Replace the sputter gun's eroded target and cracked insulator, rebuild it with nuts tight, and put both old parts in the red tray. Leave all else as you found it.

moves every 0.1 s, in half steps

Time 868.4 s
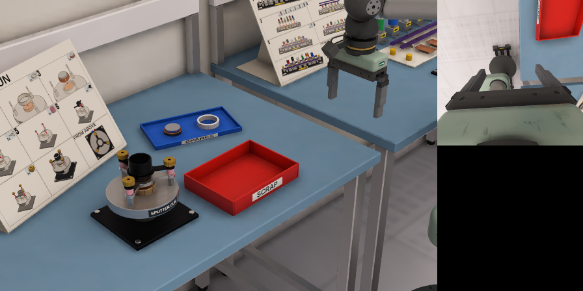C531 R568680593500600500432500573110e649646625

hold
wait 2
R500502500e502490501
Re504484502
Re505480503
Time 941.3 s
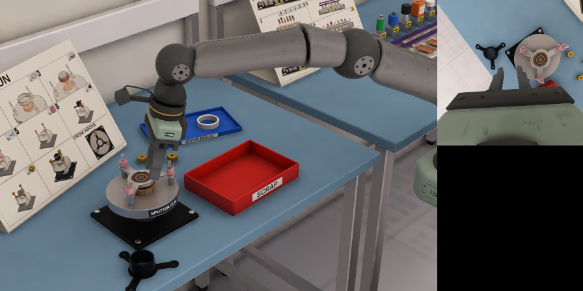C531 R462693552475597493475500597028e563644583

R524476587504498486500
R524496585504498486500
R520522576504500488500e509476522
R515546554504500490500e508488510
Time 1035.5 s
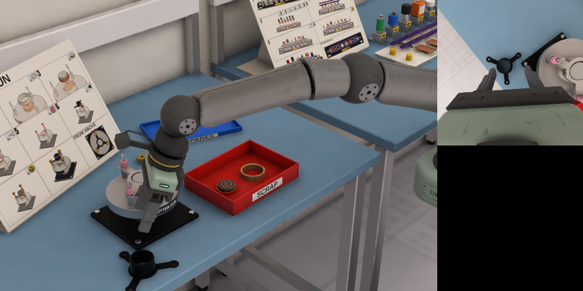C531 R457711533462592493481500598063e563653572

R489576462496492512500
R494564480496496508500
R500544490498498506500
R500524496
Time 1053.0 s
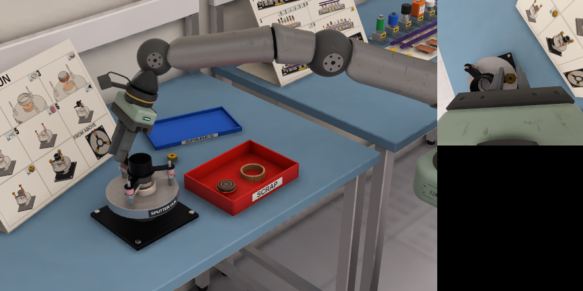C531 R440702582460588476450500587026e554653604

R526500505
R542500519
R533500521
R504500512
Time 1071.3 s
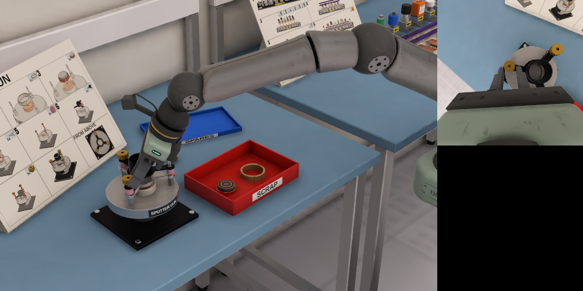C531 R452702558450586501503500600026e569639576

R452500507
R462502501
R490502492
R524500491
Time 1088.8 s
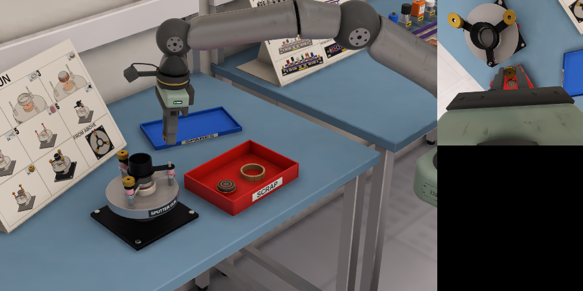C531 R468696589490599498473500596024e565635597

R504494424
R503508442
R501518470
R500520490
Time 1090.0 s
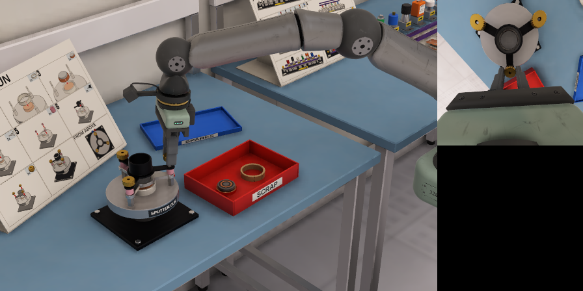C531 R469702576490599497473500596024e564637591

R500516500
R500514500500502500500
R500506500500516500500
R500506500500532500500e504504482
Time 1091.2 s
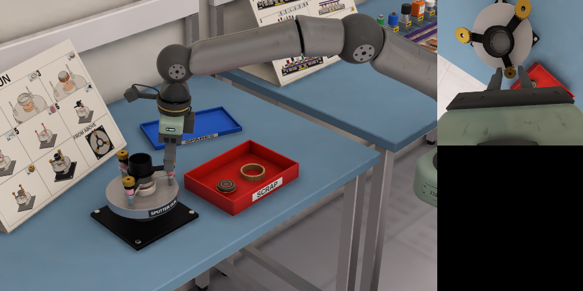C531 R469704576489599500503500600034e565638587

R498496504500484500500
R494494506500468500500
R484496502500462500492
R478498493500464500500
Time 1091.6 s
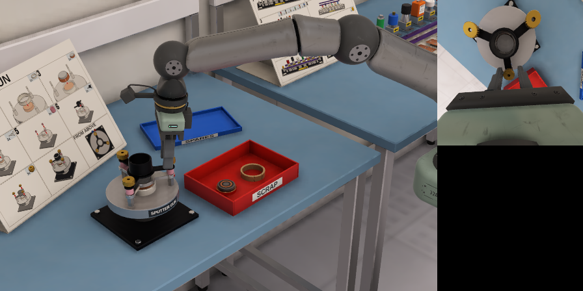C531 R467703576490599498479500598027e563640589

R486502488500478500500
R500502490
R528500497
R546498509
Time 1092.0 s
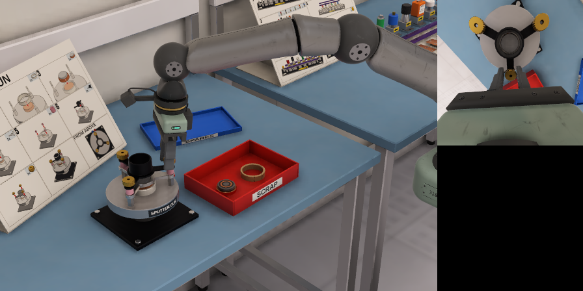C531 R469703576490599497473500596027e563639590

R536498513
R508498512
R472500503
R452500491
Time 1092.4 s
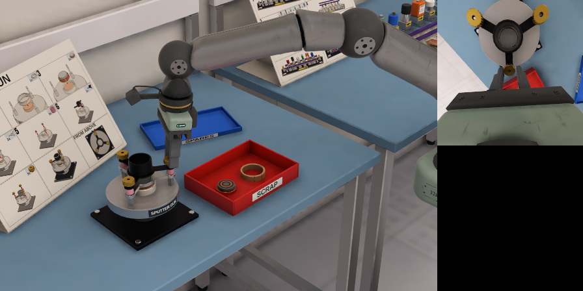C531 R470703577490599497473500596027e565637590

R466500487
R494500490
R526500497
R546502509
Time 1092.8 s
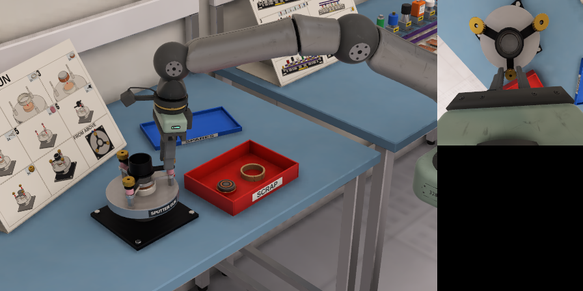C531 R469703576489599497473500596027e563639590

R538500513
R508500512
R470500503
R452500491
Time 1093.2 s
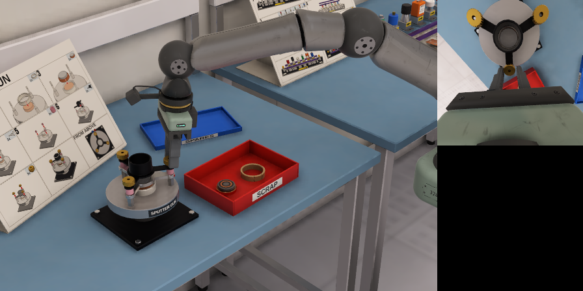C531 R470703577490599497473500596027e565637590

R466502489
R494502490
R526500497
R546500509
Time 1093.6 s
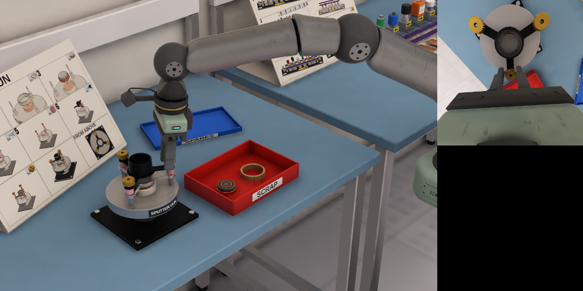C531 R469703576490599497473500596027e563639590

R536498511
R506498512
R470500503
R452500491
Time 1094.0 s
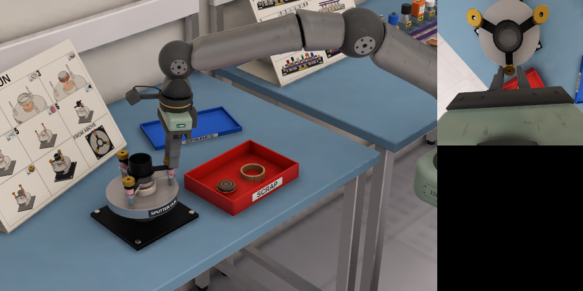C531 R469703576490599497473500596027e565637590

R466502489
R494502490
R526500497
R546500509
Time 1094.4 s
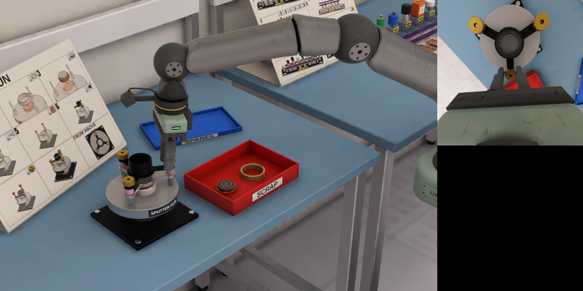C531 R469704576489599497473500596027e563639590

R536498513
R506498512
R472502503
R454502491
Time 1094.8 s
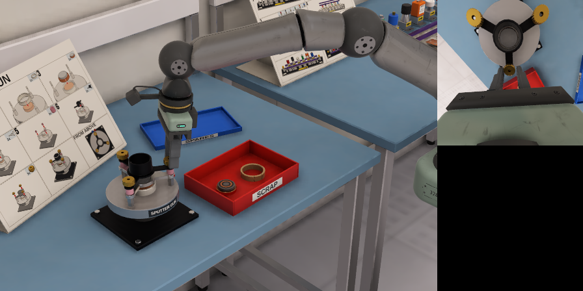C531 R469703577490599497473500596027e565636590

R464502489
R492502488
R526500497
R546500509
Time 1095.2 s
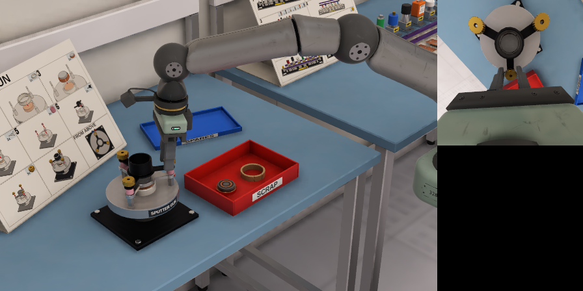C531 R469704576490599497473500596026e563640590

R536498513
R508498512
R472500503
R452500491
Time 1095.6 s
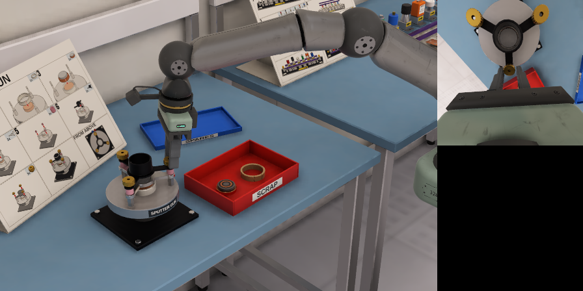C531 R469703576490599497473500596027e565637590

R466502487
R494502490
R526500497
R546500509
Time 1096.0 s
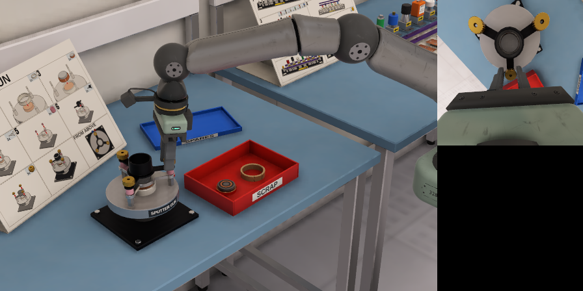C531 R468704576490599497473500596027e563639590

R536498513
R508498512
R472500503
R452502491
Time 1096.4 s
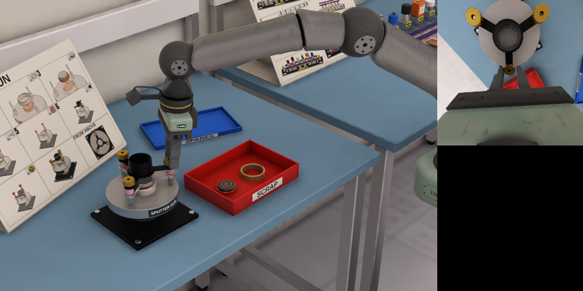C531 R470703577490599497473500596027e565636590

R464502487
R494502490
R526500497
R546500509
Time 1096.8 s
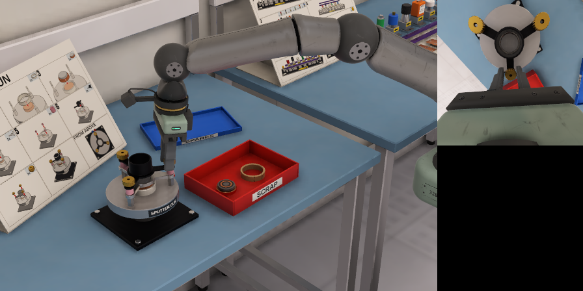C531 R469704576490599497473500596027e563639590

R536500513
R510498512
R496500510
hold
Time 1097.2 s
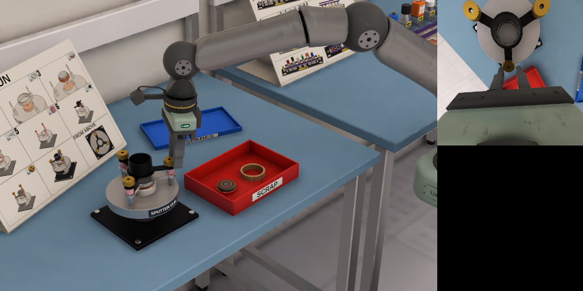C531 R472704578490599497473500596027e567634591

hold
R472500497
R452500489
R464502487
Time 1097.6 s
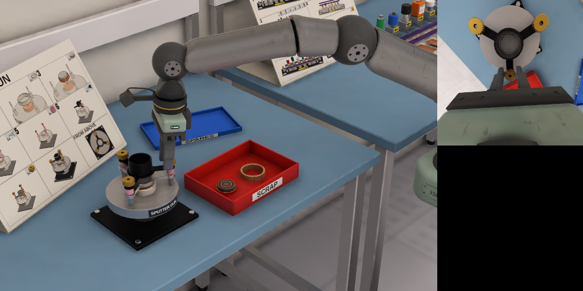C531 R466704576490599497473500596026e563641591

R494502490
R526500497
R546500509
R536500513
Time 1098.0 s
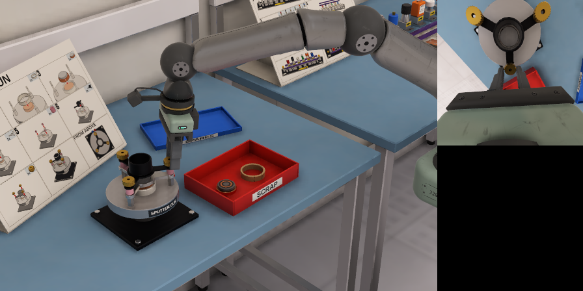C531 R472704577489599497473500596026e566635590

R506500512
R470500503
R452500491
R466502489
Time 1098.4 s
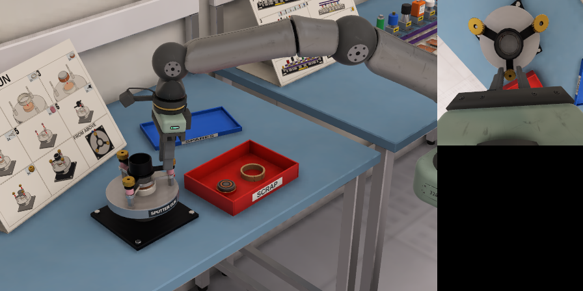C531 R466704576490599497473500596026e562641591

R494502490
R526500497
R546500509
R536498513
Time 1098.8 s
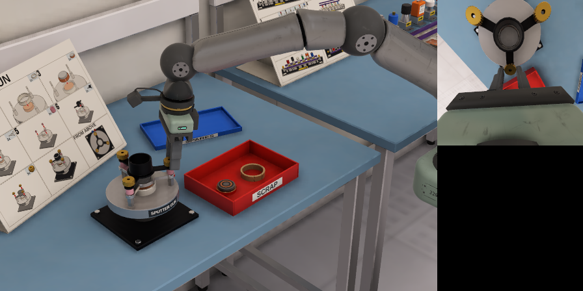C531 R472704577489599497473500596026e566635590

R508498512
R472500503
R452502491
R464502489
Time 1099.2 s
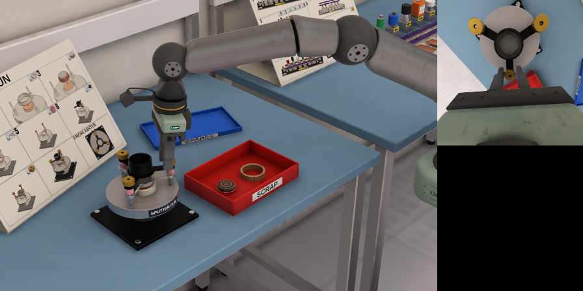C531 R466704576490599497473500596026e562641591

R494502490
R528500497
R546500509
R536498513
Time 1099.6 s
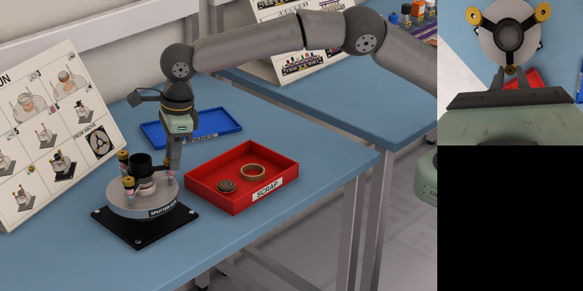C531 R472704577489599497473500596026e566636590

R508498512
R472500501
R452500491
R464504487
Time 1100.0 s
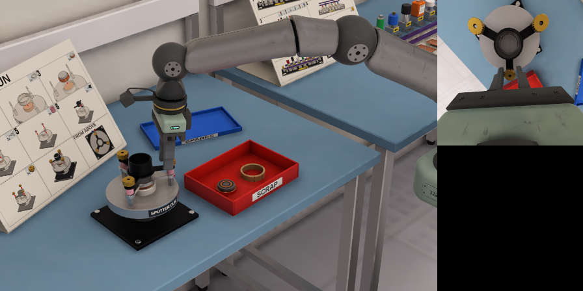C531 R467704576490599497473500596027e562641591

R494502488
R526500497
R548500509
R538498513
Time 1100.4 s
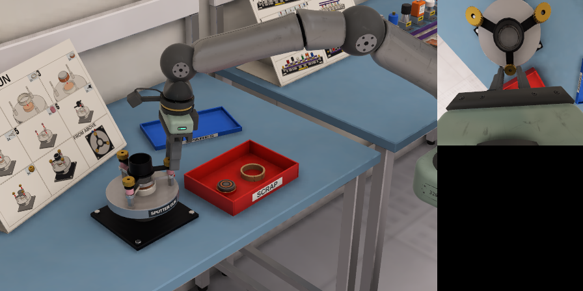C531 R472704577489599497473500596026e566635590

R508498512
R472500503
R452500491
R464502489
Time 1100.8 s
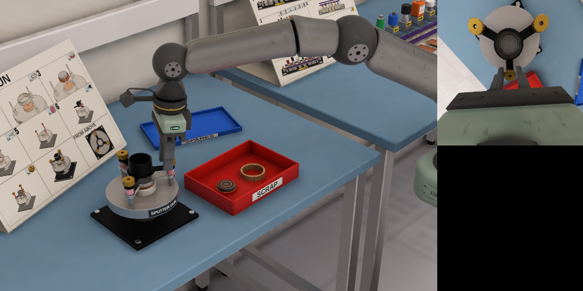C531 R466704576490599497473500596026e562641591

R492502488500498500500
R516500494500484500500
R524500501500474500500
R520500506500480500500
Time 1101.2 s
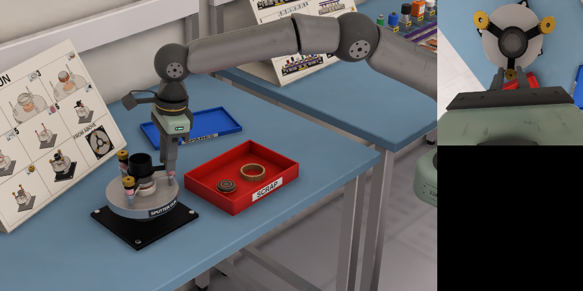C531 R468704576490599496461500592027e563639591

R508500504500492500488
R502500502
hold
hold
R500498500500504498500
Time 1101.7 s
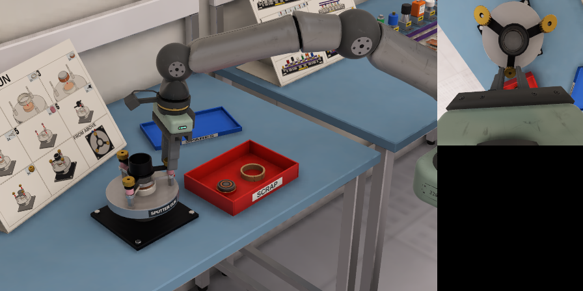C531 R469704576490599496460499591024e564638591

R500498500500518498500
R500498500500532500500
R500500500500538502500
R500500500500540500500
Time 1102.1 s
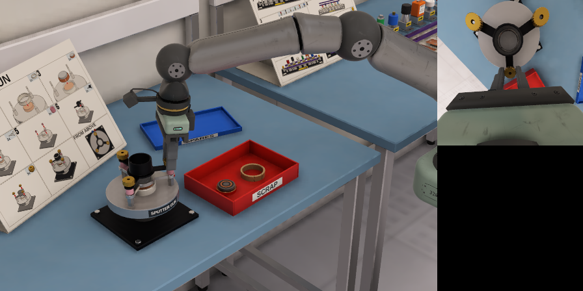C531 R469704576490599498478500598024e564638590

R500500500500540500500
R500500500500538500500
R500500500500540500500
R500500500500540500500
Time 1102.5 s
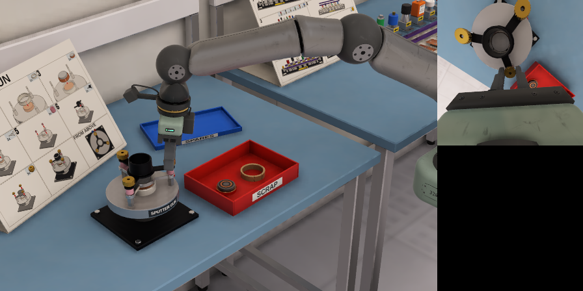C531 R469704576490599501508500600024e564639587

R500500500500540500500e502506482
R500500500500538500500
R500500500500524500500
R500500500500510500500
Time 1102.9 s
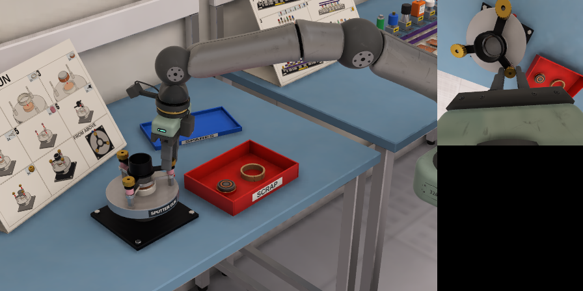C531 R469704576490599504531500595024e564640585

hold
hold
R500500500500502500510
R500500500500500500506
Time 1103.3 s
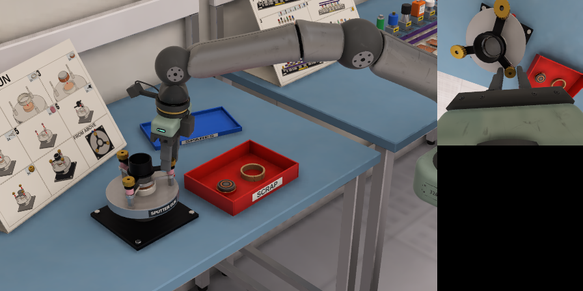C531 R469704576490599504532500595029e564640585

hold
hold
R500494500
R500482500
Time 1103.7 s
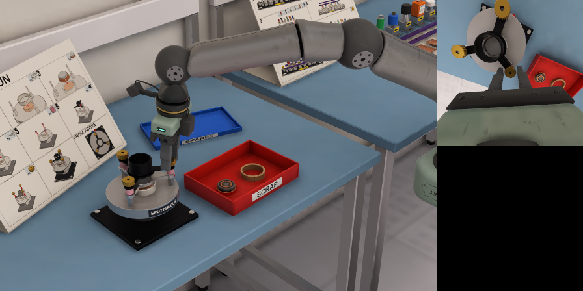C531 R469703576490599504532500595030e564640585

R500466500500498500500
R502452500500490500500
R502446500500482500540
R504448502500474500540
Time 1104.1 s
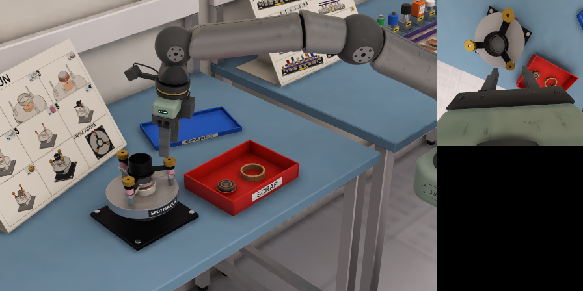C531 R469693576490599503522500597066e565639587

R504456502500470500540
R506458502500468500540
R508460500500468500500
R510460500500470500500
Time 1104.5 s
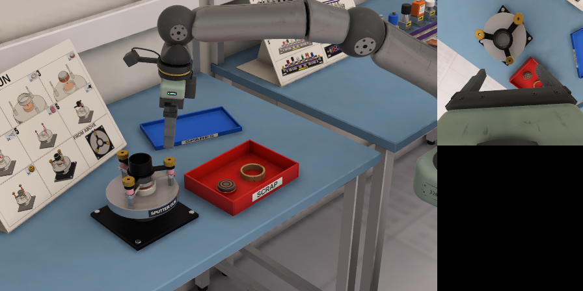C531 R471683577489599500498500600110e566636589

R514464502500472500500
R516466504500476500500
R516476504500482500500
R512490502500488500500
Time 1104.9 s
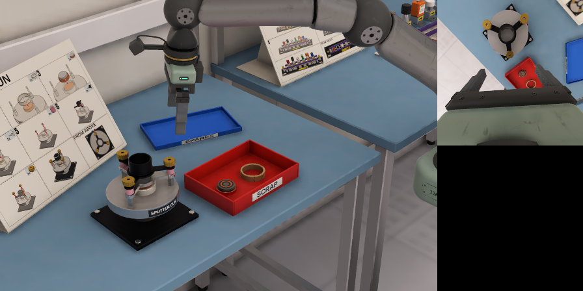C531 R474677577489599498481500598110e569631591

R508500500500494498500
hold
R500502500500500500500
hold
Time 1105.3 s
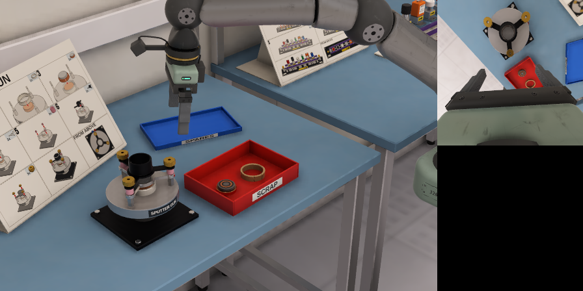C531 R475677577490599498480500598110e570630591

hold
R500500500
hold
hold
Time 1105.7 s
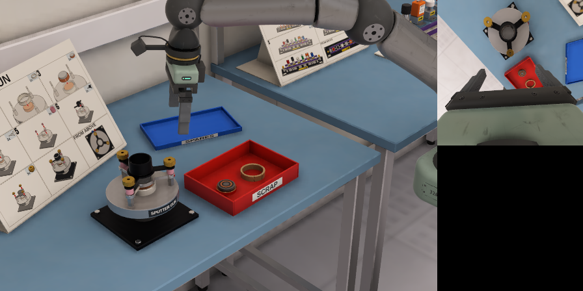C531 R475677577490599498480500598110e570630591

hold
hold
hold
hold
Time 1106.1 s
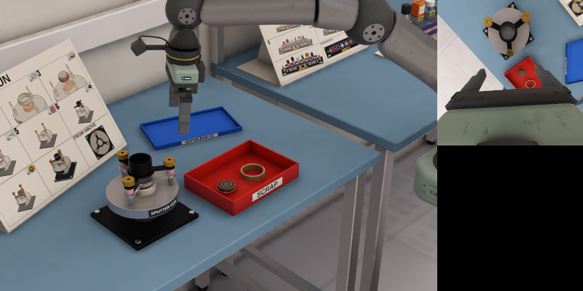C531 R475677577490599498480500598110e570630591

done
